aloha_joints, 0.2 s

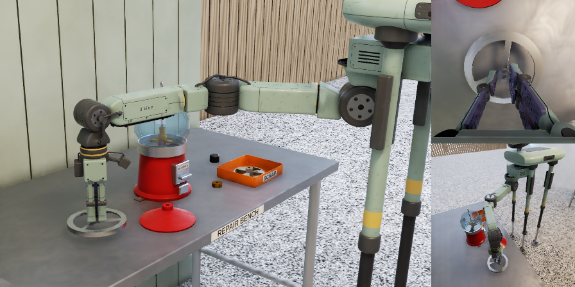R joints -28 91 -93 49 -87 88 -155, 644 543 59, 0 1 -100, -79 61 0, 22. Torso joints 611. Base. Camera -368 1381 645, 58 -76 -30, -79 -62 2
[-0.484, 1.590, -1.625, 0.860, -1.520, 1.536, -2.709, 0.18, 0.611, 0.000, 0.000, 0.000]

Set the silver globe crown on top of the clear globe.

[-0.413, 1.662, -1.592, 0.951, -1.485, 1.601, -2.629, 0.01, 0.611, 0.000, 0.000, 0.000]
